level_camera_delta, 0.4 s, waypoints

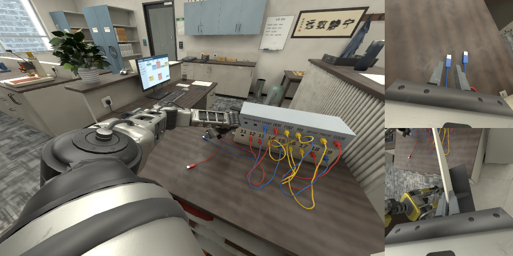R 524 174 -117, -30 81 50, 94 35 0, 4. L 94 453 573, -37 78 51, 81 0 59, 28. Base. Head 55 35. Camera 502, 0 57 82, 100 0 0

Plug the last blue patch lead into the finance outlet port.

R499498500500500501496 L490498514510501507500 B500500500
